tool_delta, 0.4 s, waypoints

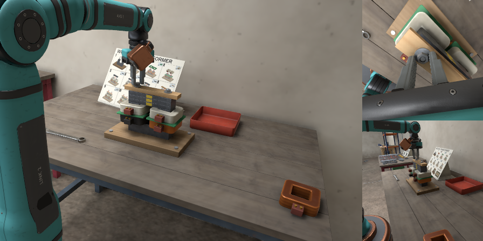R -142 292 1037, 0 100 1, 83 -1 56, 24. Camera 520, 3 39 92, 100 -8 0

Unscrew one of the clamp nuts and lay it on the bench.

R500500500500500502489
